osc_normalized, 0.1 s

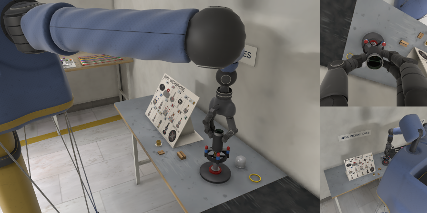R 639 -504 207, -1 2 -100, -16 99 3, 35, tips 0 -29 176, 15 28 178, -15 29 178. Base. Camera -54 -1106 797, 49 74 -45, 82 -57 -3

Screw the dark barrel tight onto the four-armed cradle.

[0.002, -0.002, 0.006, -0.009, 0.005, -0.284, 0.73, 0.000, 0.000, 0.000, 0.000, 0.000, 0.000, 0.000, 0.000, 0.000, 0.000, 0.000, 0.000]
